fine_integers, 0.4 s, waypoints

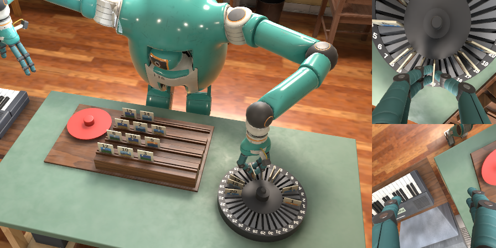R 272 -522 192, 0 0 -100, 48 88 0, 126, tips 0 -75 146, 12 74 147, -12 74 147. L 523 317 59, -2 4 -100, 38 -93 -5, 0, tips 0 8 145, 12 -9 146, -12 -9 146. Base. Camera 1322 217 1039, -70 -9 -71, -14 99 0
27246,-52226,19215,-7784,-30433,41,12610,0,-7490,14558,1151,7367,14673,-1152,7367,14673,52268,31734,5935,-30395,-5954,213,0,0,819,14511,1152,-874,14622,-1152,-902,14599,0,0,0

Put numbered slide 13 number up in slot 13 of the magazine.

27250,-52226,19213,-7783,-30432,41,12610,0,-7487,14560,1152,7360,14675,-1151,7360,14675,52275,31729,5932,-30396,-5961,219,1865,0,1893,14500,1152,-1766,14621,-1151,-1794,14598,-11,22,1
